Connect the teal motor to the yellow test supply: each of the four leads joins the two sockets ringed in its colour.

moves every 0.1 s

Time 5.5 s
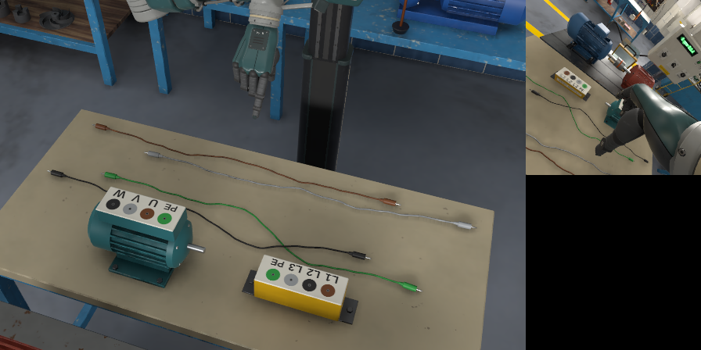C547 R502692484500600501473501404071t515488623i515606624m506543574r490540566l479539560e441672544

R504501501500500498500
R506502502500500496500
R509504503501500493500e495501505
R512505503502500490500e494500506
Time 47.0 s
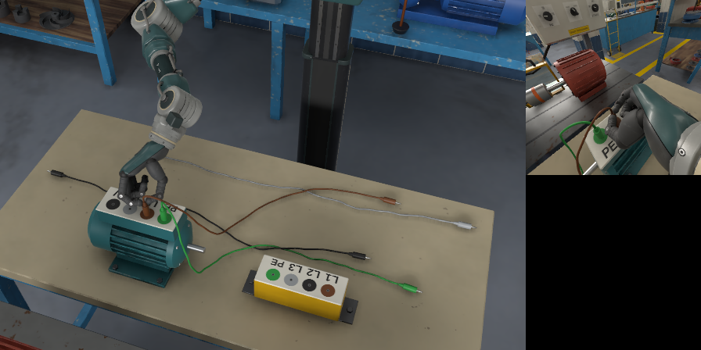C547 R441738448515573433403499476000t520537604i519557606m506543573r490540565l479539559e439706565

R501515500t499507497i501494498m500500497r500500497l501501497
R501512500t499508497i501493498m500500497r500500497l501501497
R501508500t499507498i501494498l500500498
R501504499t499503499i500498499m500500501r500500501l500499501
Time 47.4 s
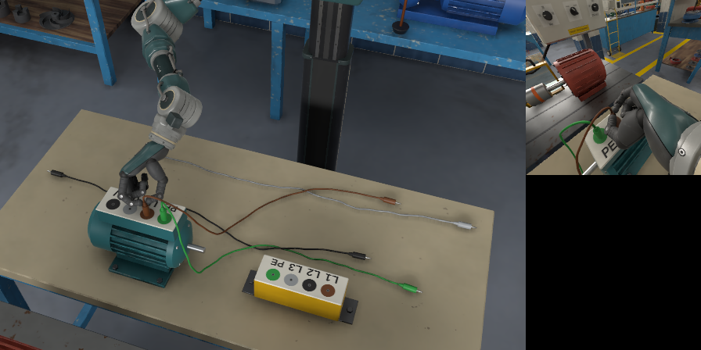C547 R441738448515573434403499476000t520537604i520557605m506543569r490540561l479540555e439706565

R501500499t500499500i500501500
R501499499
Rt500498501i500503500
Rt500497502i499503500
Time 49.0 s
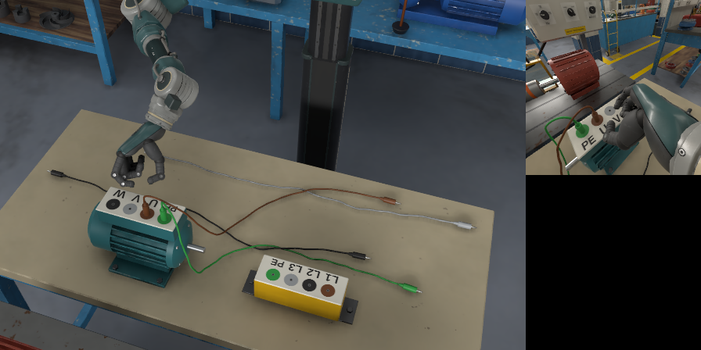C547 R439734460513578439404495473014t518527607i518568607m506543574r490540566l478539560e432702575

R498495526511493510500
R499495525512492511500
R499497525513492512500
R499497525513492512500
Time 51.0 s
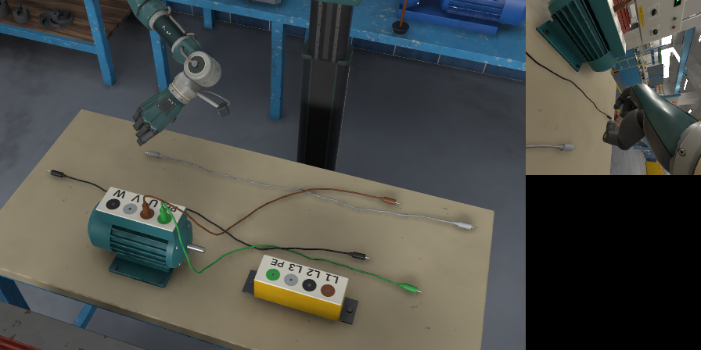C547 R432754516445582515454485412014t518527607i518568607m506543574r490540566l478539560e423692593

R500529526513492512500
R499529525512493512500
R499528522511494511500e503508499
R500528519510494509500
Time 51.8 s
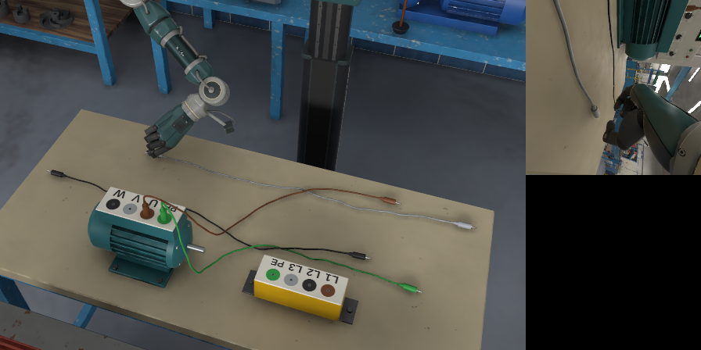C547 R430775530425562523470500404014t518527607i518568607m506543574r490540566l478539560e426700593

hold
R501501501
hold
hold
R501502501
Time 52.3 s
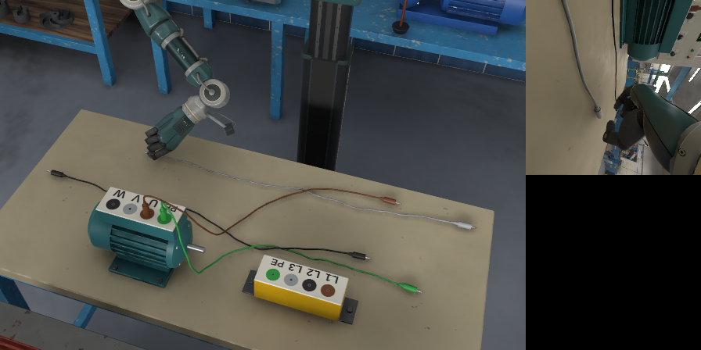C547 R430776531425562523470500404014t518527607i518568607m506543574r490540566l478539560e427700593

R501506501500499500500
R501511501500498500500
R501515502
R501516501
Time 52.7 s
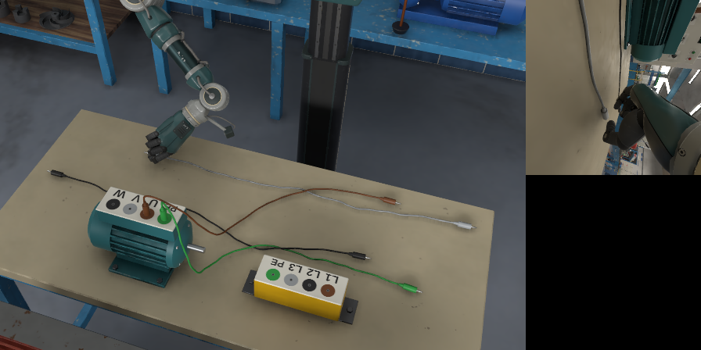C547 R430781531424562522472500404014t518527607i518568607m506543574r490540566l478539560e427702593

R501514501499499500500
R501510501
R501506501
Rt500499500
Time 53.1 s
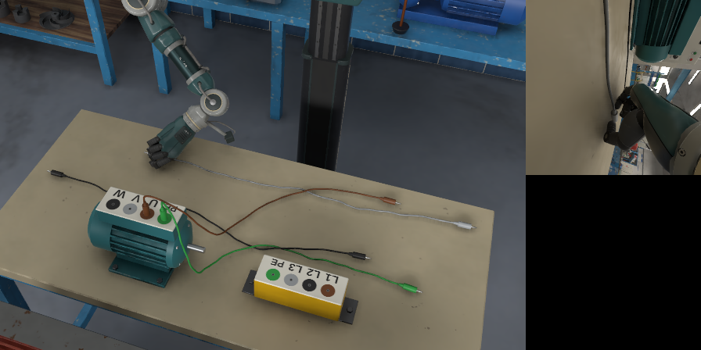C547 R430785531424562521473500404013t516527606i518568607m506543574r490540566l478539560e429704592

R501502500
hold
Rt502502501i500498501
Rt501504501i500496501
hold
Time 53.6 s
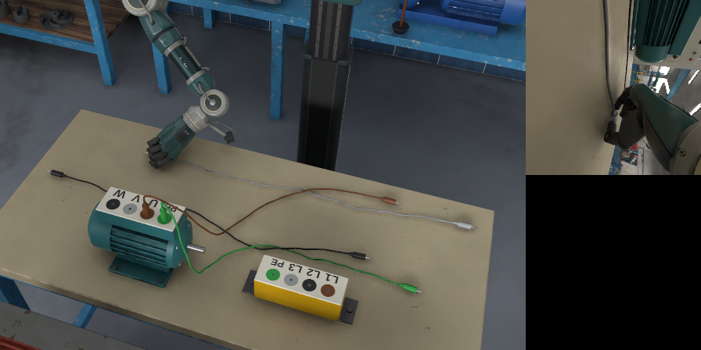C547 R430785531424562521473499404011t516528606i517566608m506543574r490540566l478539560e429704592

Rt502504500i501495500
R501502502501500500500i501495500
Ri501495500
Rt501502500i501495500
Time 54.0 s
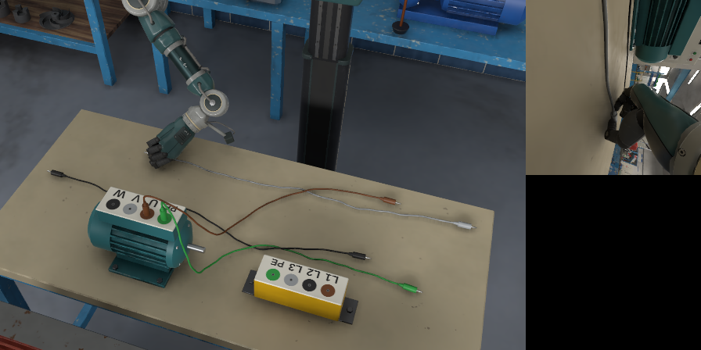C547 R430785530424562521473499404007t517531606i518563608m506543574r490540566l478539560e429704592

Rt501502500i501495500
Rt501503500i501495500
Rt501503500i501495500
Ri500495500
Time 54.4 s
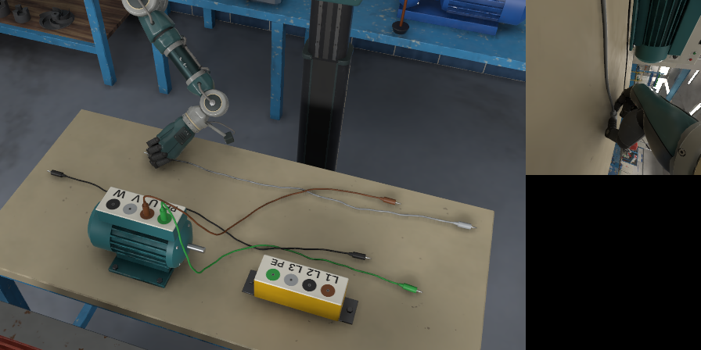C547 R430785530424562521473499404003t517534606i518560608m506543574r490540566l478539560e429704592

Rt500499500i500498499
Rt501501499i501497498m500500499r500500499l501500499
Rt501504498i501494497m500500497r500500497l501500497
Ri501494497
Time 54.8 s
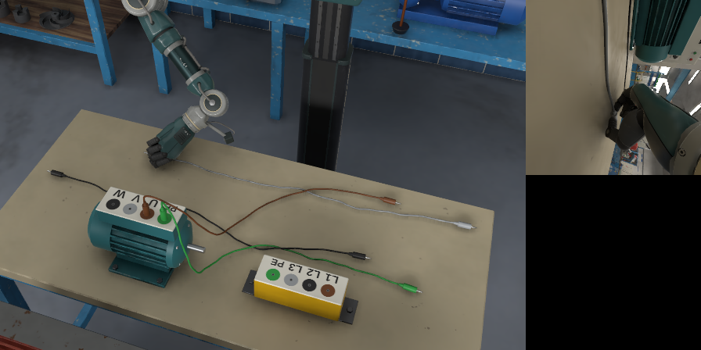C547 R430785530424562521473499404002t517534606i518560607m506543573r490540564l479539558e429704592

R502501503t501505498i501494498m500500497r500500497l501500497
R502499503m500500497r500500497l501500497
R502494502m500500497
R502489501i501493497m500500497r500500497l500500498
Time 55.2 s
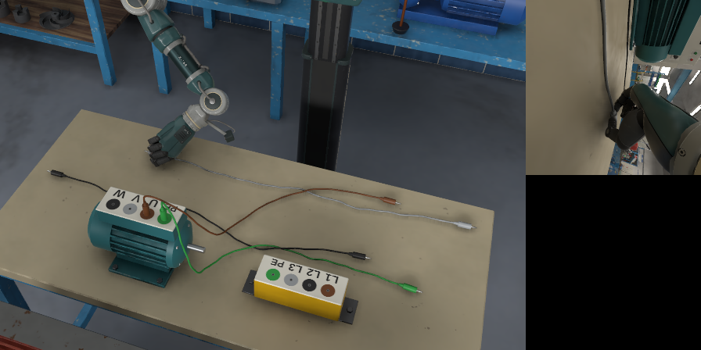C547 R430784531424562521473500404002t517534606i518559608m506543568r491540560l480539555e428704593

R501482500t501503499i501495498m500500497l500500498e495490501
R501480501t500502499i500497499m500500497r499501498l500501498e494488502
R501483501m500501498l500501499e495490503
R501488501m500501500r499502500l500501500
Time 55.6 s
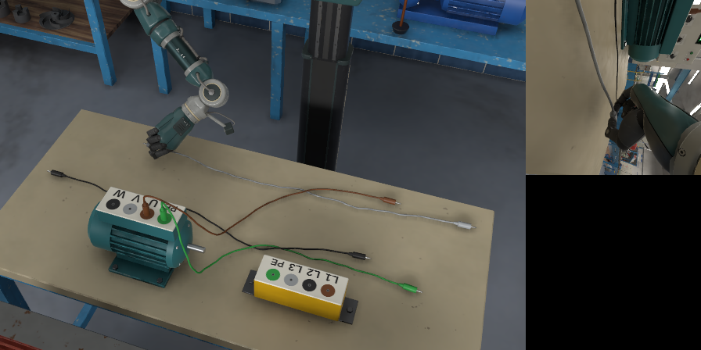C547 R430777531424562521473500404002t518534606i518559608m506544565r490541558l479540553e426700594

R501493501l500501501
hold
hold
hold
R501497498499501499500t500504498i501495498
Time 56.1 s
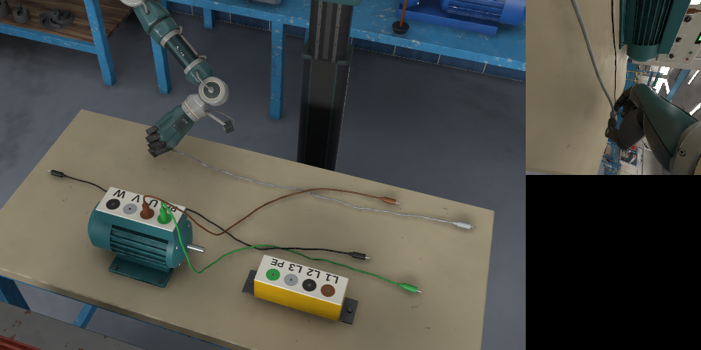C547 R430775531424562522473500404003t517534606i518559608m506544566r490542559l478541554e426699594

R501494495497502498500t500506497i501494497m500500499r500500499l500500499
R501488490495503496500i501493497m500500498r500501498l500501498
R501483486493505493500
R500477481490507491500t501507497r500501498
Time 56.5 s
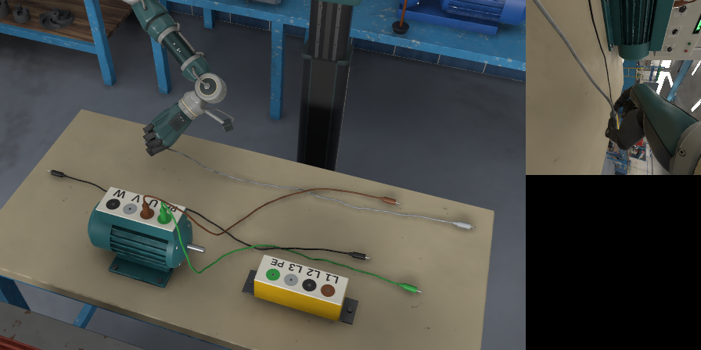C547 R430770526431569520467494406002t517534606i518558608m506544564r490543557l478542552e425697594

R500473478488508489500m500501499
R501472476488508488500
R501471475488508488500
R500471476487508488500
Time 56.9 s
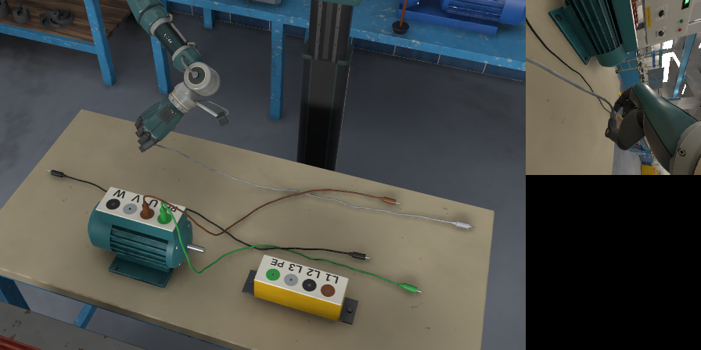C547 R430759515446583514454485413003t517534606i518558608m506545563r490543556l478542551e424694594

R500471476487508488500e496488498
R500471476487509489500
R501471476487509489500
R501472476487508488500
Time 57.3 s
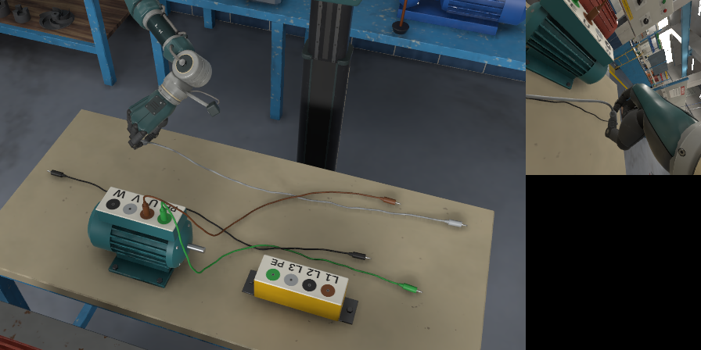C547 R431748504462593503440478423003t517534606i518558608m506545563r490543556l478542551e423690592

R501473477488508488500
R500472477488508488500
R500472476487508488500
R501473477487508488500
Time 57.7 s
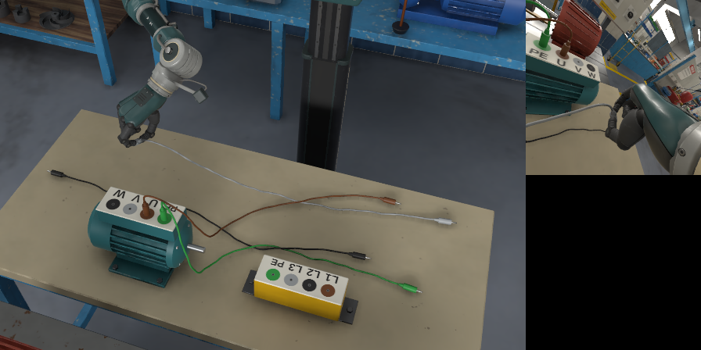C547 R431736493479597489427477435003t517534606i518558608m506545563r490543556l478542551e423689589

R501474477487509489500
R501476476487509489500e502498488
R501481474487508488500
R500486473487508488500
